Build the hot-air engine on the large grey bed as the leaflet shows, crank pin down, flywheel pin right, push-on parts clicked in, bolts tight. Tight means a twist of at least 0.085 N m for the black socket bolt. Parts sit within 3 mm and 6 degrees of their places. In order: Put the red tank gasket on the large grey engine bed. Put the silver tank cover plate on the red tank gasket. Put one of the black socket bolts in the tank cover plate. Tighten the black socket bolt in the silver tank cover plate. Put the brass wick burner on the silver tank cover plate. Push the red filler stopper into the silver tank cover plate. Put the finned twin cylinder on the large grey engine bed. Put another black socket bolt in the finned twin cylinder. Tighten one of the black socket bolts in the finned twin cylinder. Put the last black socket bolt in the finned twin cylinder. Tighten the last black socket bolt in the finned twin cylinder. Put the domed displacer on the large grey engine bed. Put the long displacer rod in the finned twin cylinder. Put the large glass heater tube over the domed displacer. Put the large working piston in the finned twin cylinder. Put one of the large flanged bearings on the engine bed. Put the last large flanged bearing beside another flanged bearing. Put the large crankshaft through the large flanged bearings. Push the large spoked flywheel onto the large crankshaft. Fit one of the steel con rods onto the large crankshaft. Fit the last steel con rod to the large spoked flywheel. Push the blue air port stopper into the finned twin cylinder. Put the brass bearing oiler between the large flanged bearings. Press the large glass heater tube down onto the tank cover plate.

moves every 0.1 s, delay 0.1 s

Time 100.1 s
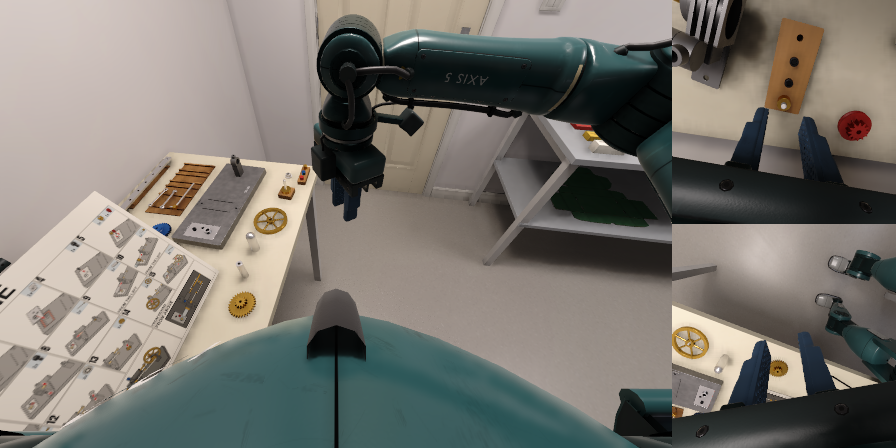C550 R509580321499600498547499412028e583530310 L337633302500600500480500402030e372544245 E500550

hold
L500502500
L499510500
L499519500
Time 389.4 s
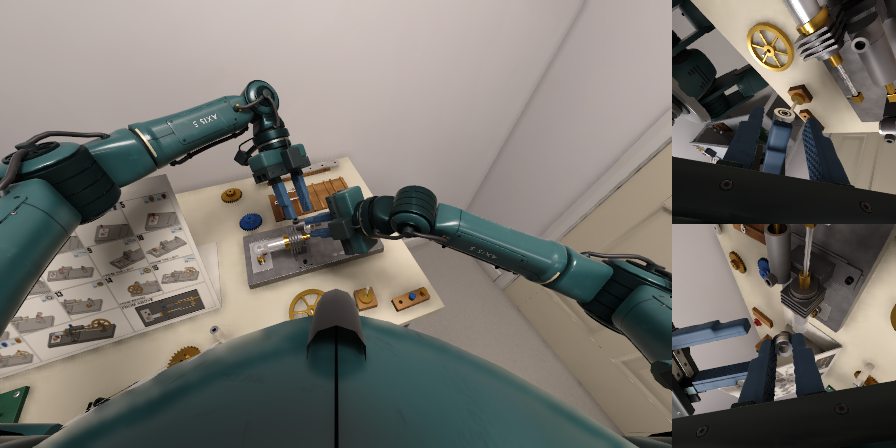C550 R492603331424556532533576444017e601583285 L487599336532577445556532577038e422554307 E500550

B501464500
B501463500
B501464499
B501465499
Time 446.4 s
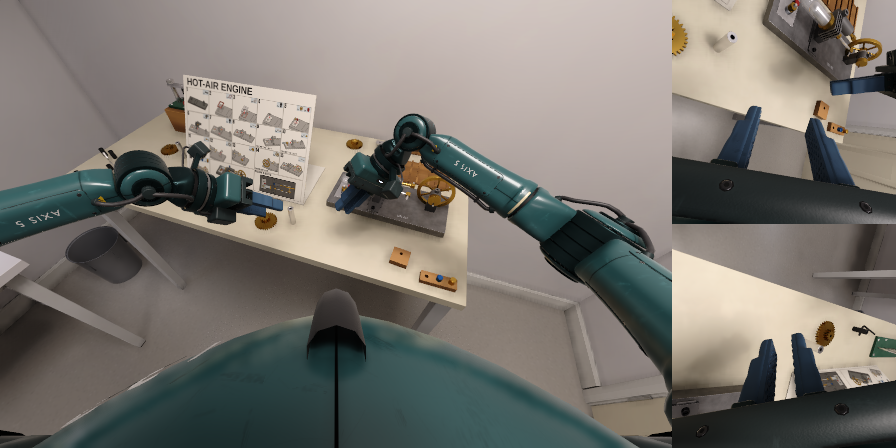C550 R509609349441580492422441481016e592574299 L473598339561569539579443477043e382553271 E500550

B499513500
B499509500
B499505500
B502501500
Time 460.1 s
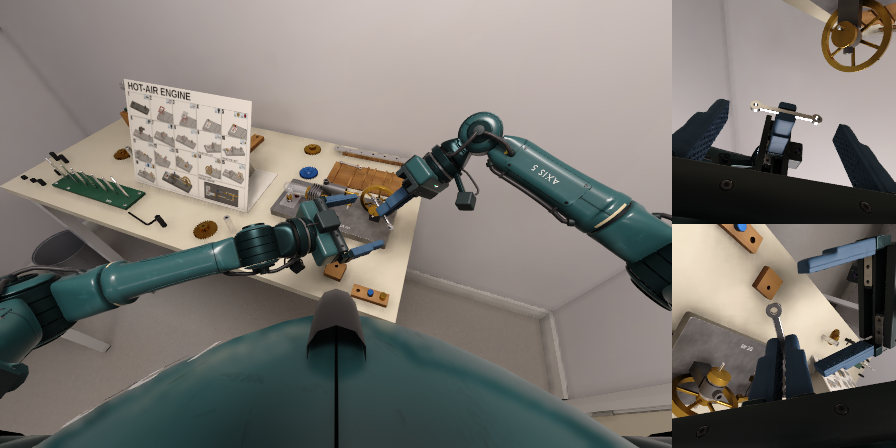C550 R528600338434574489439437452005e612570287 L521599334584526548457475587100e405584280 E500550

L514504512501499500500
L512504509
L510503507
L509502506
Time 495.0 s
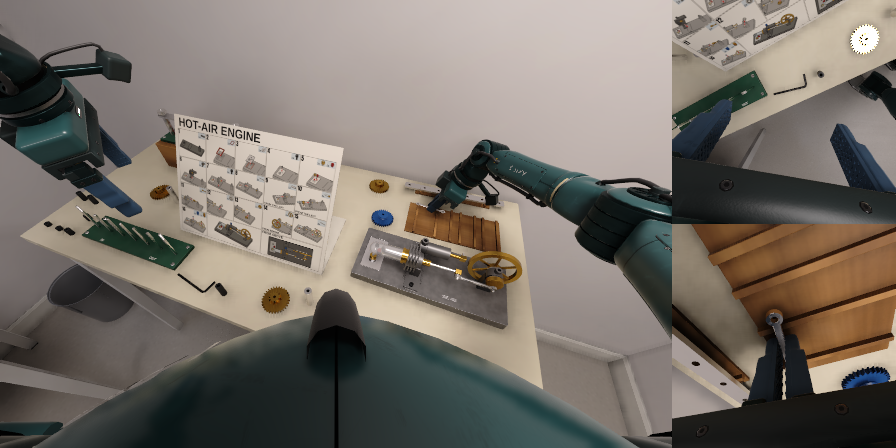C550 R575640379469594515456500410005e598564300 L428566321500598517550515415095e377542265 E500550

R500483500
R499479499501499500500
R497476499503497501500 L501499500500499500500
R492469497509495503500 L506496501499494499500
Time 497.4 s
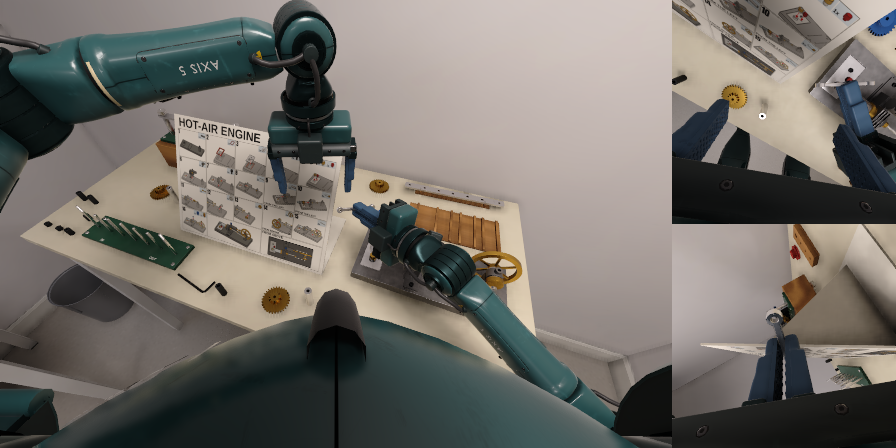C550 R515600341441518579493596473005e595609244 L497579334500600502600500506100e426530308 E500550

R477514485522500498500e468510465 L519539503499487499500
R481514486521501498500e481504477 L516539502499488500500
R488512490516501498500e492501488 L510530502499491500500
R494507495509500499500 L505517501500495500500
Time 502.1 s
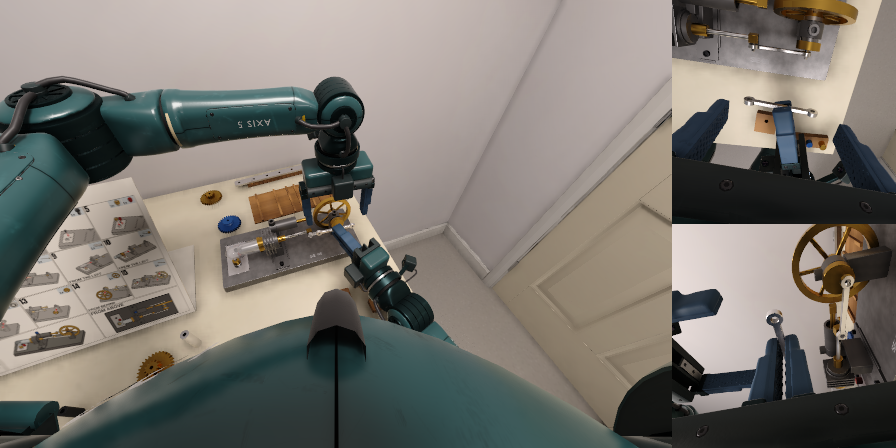C550 R506607334442492581498600508005e580615228 L506598335500600500597500526100e435540311 E500550

hold
L500509501499499500500
L499518501498499500500
L499521501498499499500
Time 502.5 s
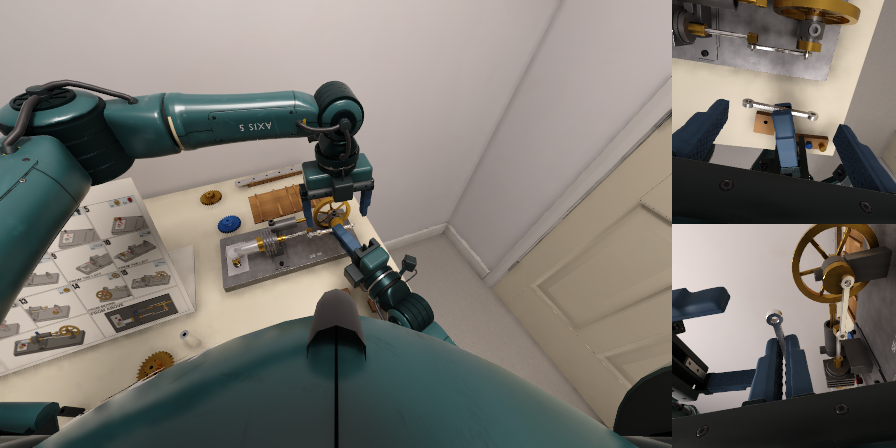C550 R506607334442492581498600508005e580615228 L506601335500600499596501527100e435541311 E500550

L500518501
L500515500500499500500
L500513499
L500508500
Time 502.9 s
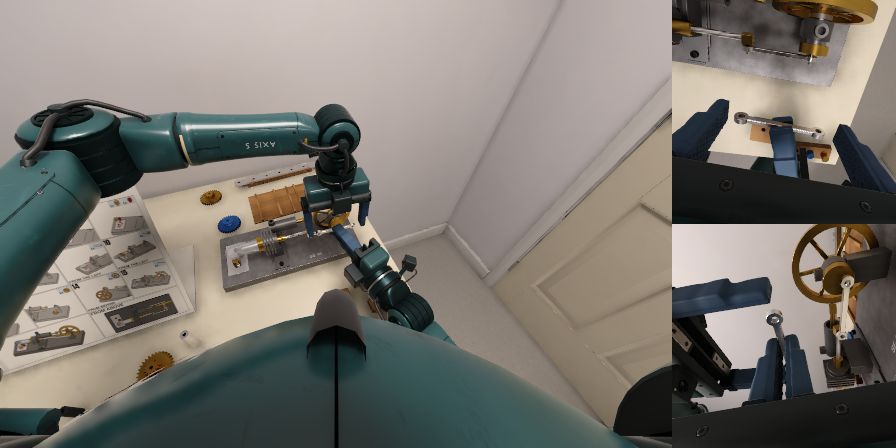C550 R506607334442492581498600508005e580615228 L505608335500600498596500528100e435545311 E500550

hold
hold
hold
L500500500500500500460
L500500500500500500460
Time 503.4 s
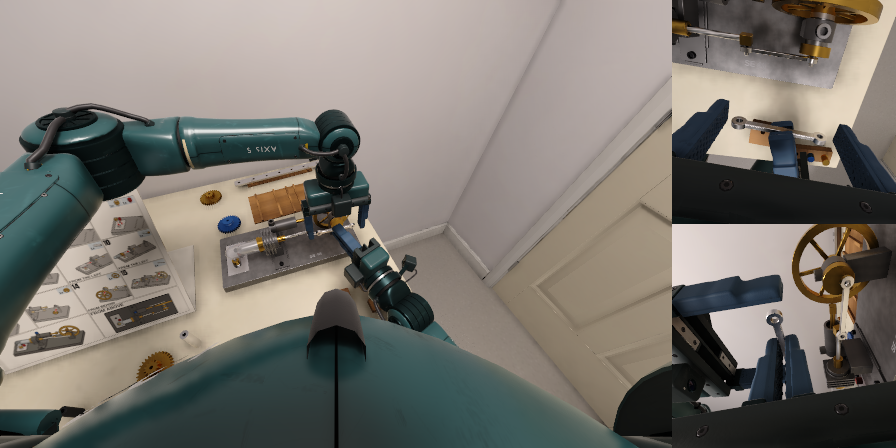C550 R506607334442492581498600508005e580615228 L505610335500600498596500528100e435546311 E500550

L500500500500500500460
L501500500500500500460
L501499500500500500490
L501499500500500499490
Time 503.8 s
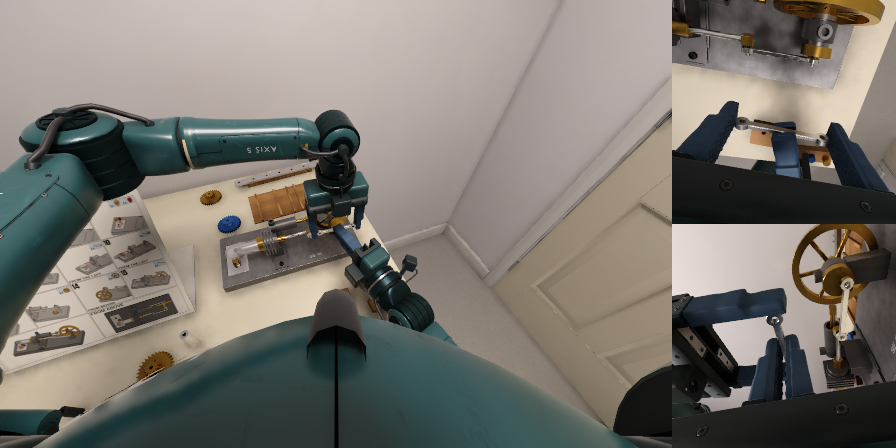C550 R506607334442492581498600508005e580615228 L505610335500600498596501528083e435546311 E500550

L501500500500500499490
hold
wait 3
R499500500500500500512
hold
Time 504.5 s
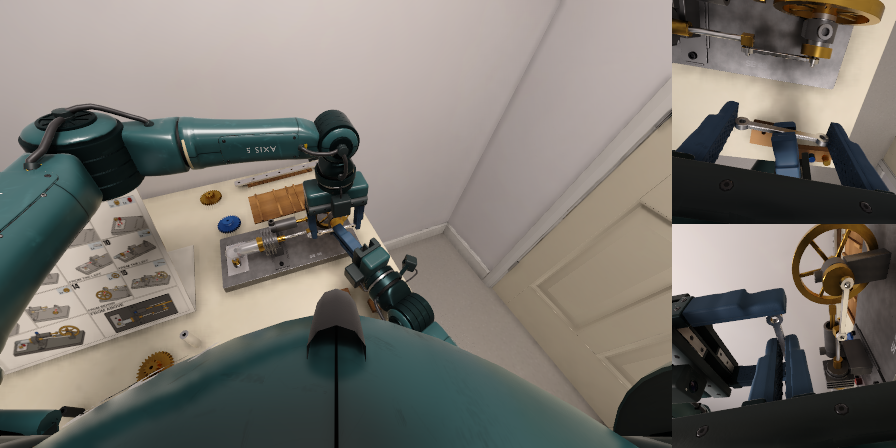C550 R506607334442492581498600508005e580615228 L505610335500600498596501528083e435546311 E500550

hold
hold
hold
hold
R504500494
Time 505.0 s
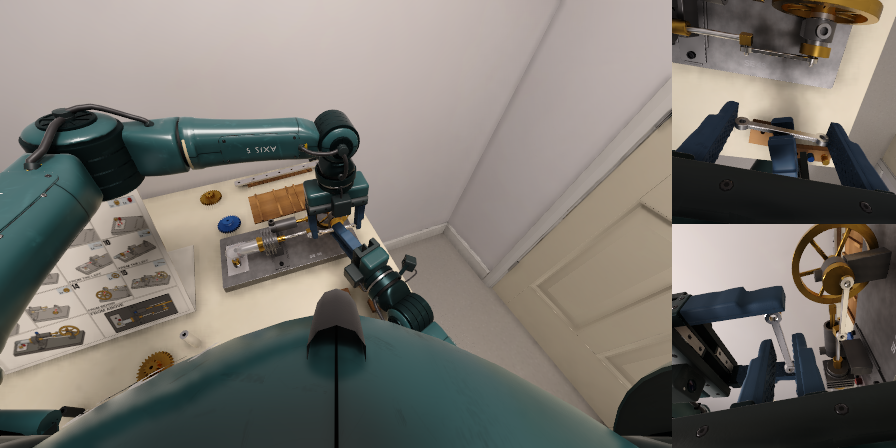C550 R506607334442492581498600508017e580615228 L505610335501600498596500528083e435546311 E500550

R509501487
R512502483
R513502481 L500499502
R512501484 L501495510
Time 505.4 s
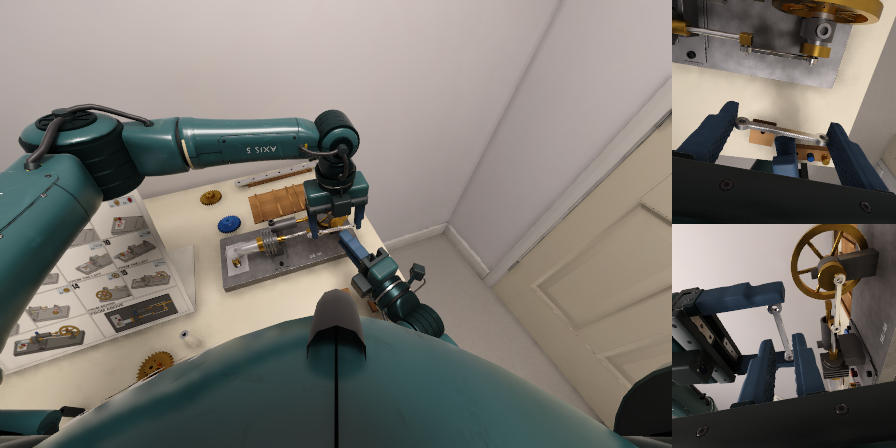C550 R510608328442492581498600508017e583613223 L505610335501600498596500528083e435546311 E500550

R509501488 L503491520499499500500
R504501494 L502488534
L500487544499499500500
R500500500 L495489551499498499500
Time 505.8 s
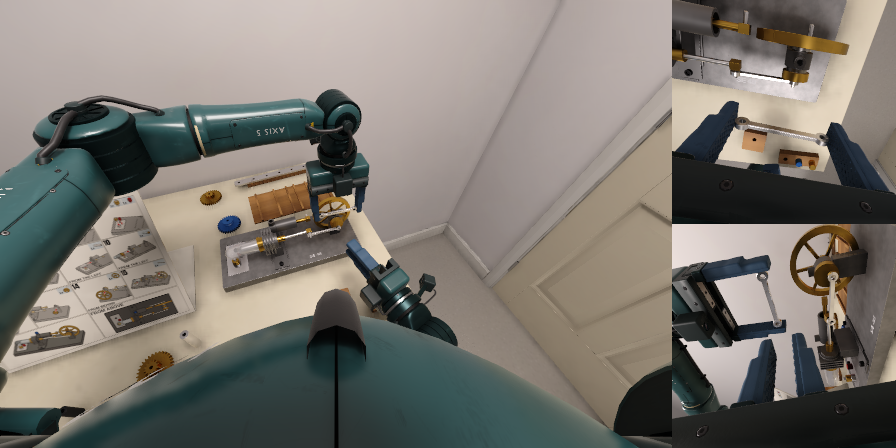C550 R513608323442492581498600508017e588611218 L506605347501600496596501529083e439545312 E500550

L489495552499498499500
L480509546499498499500
L475523534499498499500
L476530516499498500500
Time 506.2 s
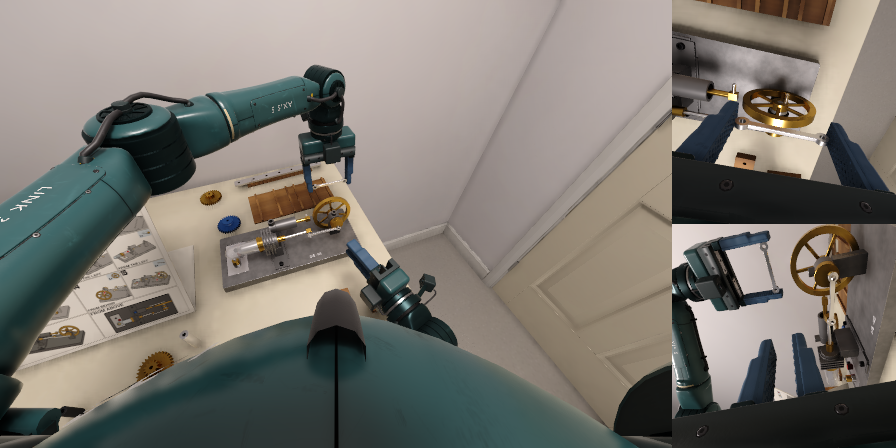C550 R513608323442492581498600508017e587611218 L499606367502600493595500532083e451545312 E500550

L482531499500498500500
L489526493
L494519495
L499515498
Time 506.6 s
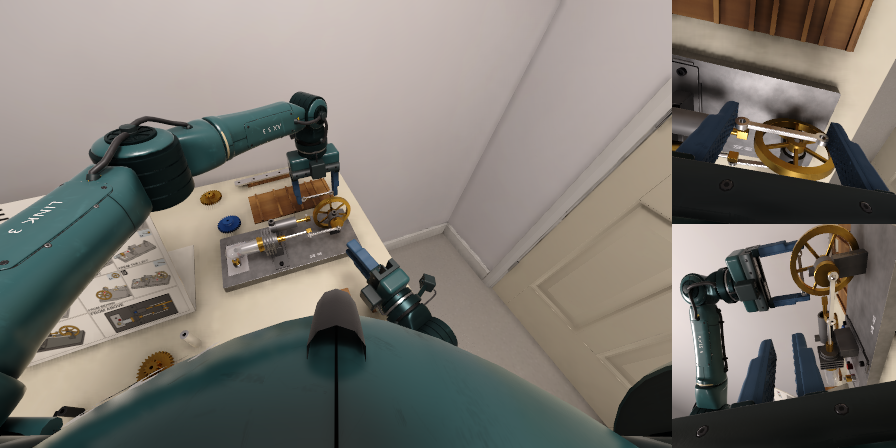C550 R513608323442492581498600508017e588611218 L493618368503600493594500534083e448551311 E500550

L500513499
L500508500
hold
hold
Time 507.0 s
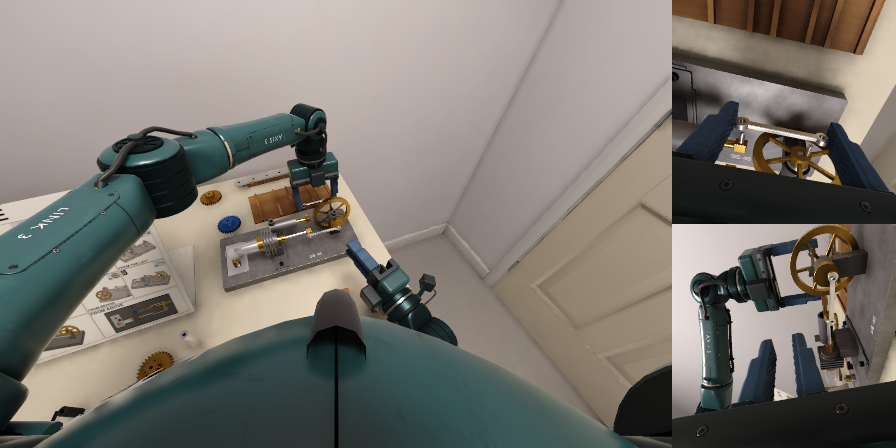C550 R513608323442492581498600508017e588611218 L492623368503600493594500534083e449554311 E500550

hold
L501504496498497500500
L502508493497495500500
L502508492498496500500
L502505493499497500500
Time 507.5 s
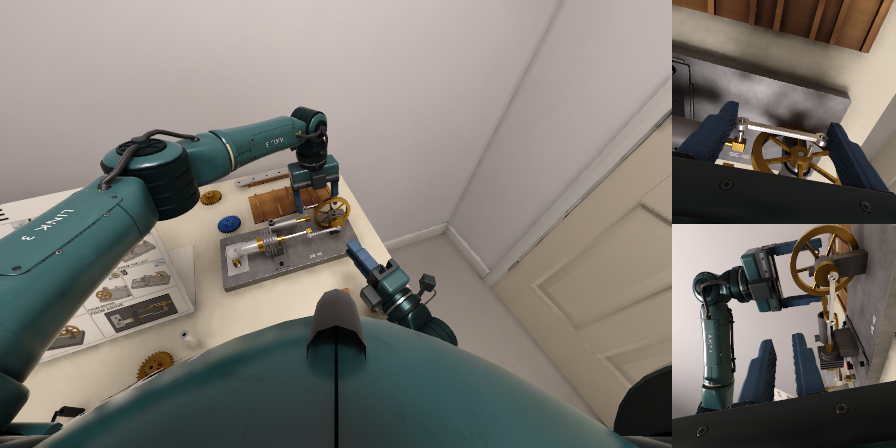C550 R513608323442492581498600508017e588611218 L493625366503599490593501538083e449555311 E500550

L501502494
L501500495500499500500
L501500497500499500500
hold
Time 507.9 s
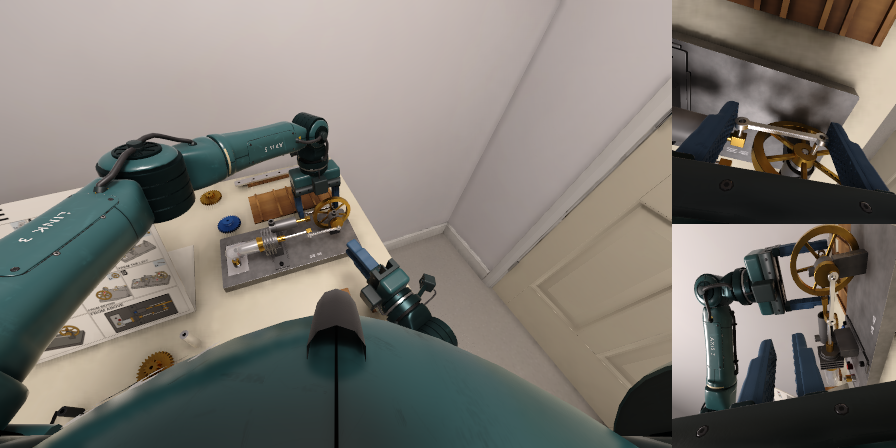C550 R513608323442492581498600508017e588611218 L494626363504599490591501541083e447556311 E500550

hold
L500500499499501501500
L499500498
L500500497500503501500
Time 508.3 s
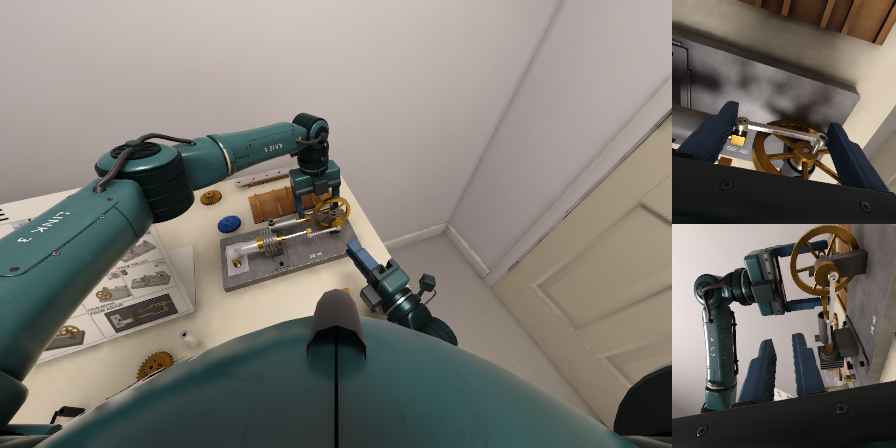C550 R513608323442492581498600508017e588611218 L494626363503599489591502541083e447556311 E500550

L501499497501504501500
L501499497500504501500
L501500497500503501500
hold
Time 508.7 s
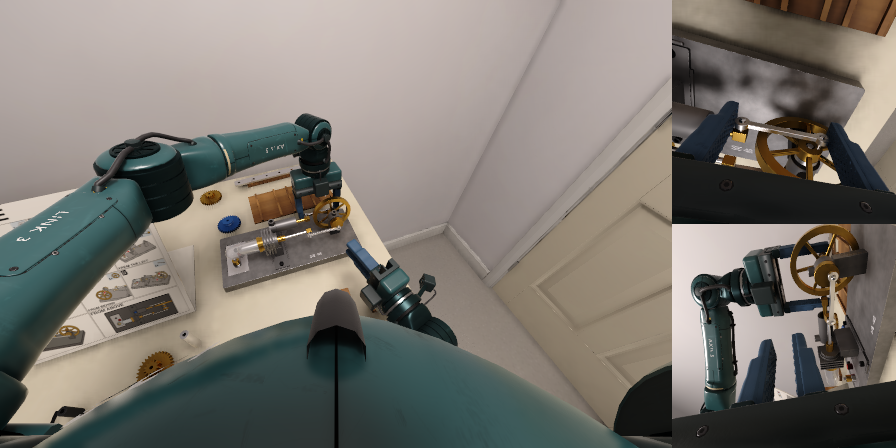C550 R513608323442492581498600508017e588611218 L494626362501599489593503536083e447555311 E500550

L500500499500501500500
hold
hold
L500500500500500501500
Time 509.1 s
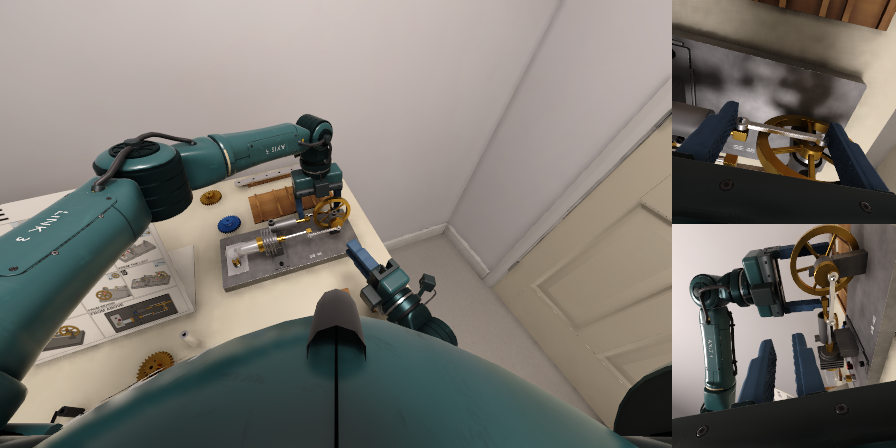C550 R513608323442492581498600508017e588611218 L494626361500599489594503534083e446555311 E500550

hold
hold
L500501500
L500501500500500501511
hold
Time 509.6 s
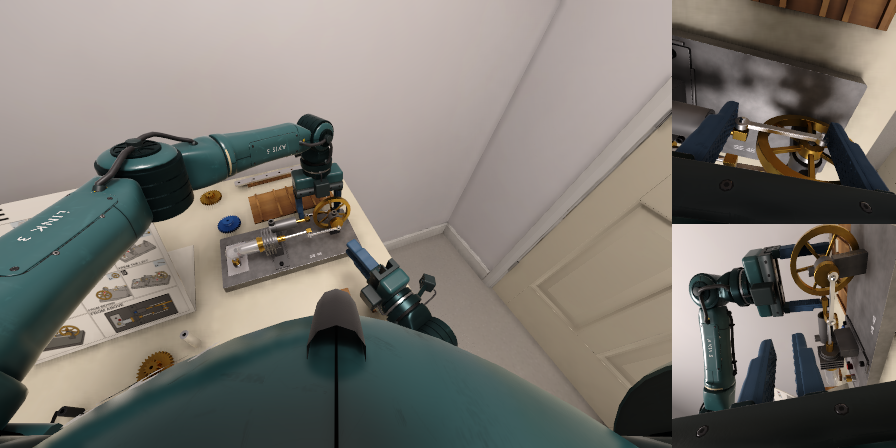C550 R513608323442492581498600508017e588611218 L494626361500599489594504534083e447555311 E500550

hold
hold
hold
hold
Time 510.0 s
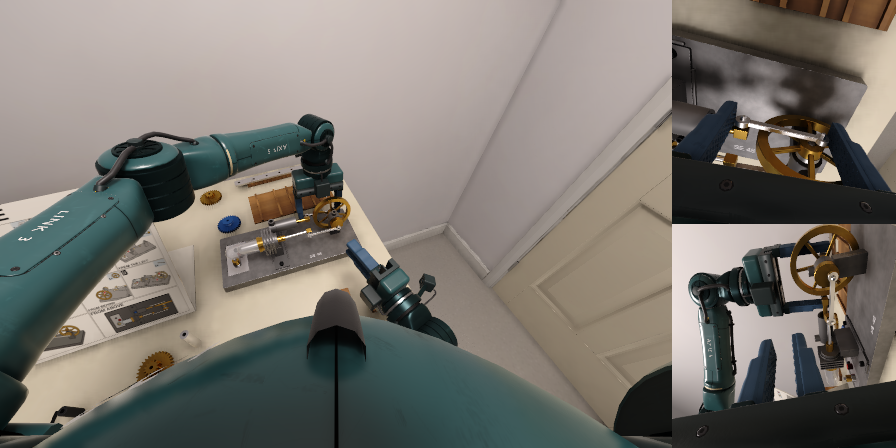C550 R513608323442492581498600508017e588611218 L494626361499599489594505534090e447555311 E500550

hold
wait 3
L499489502
L498477504
L498470504
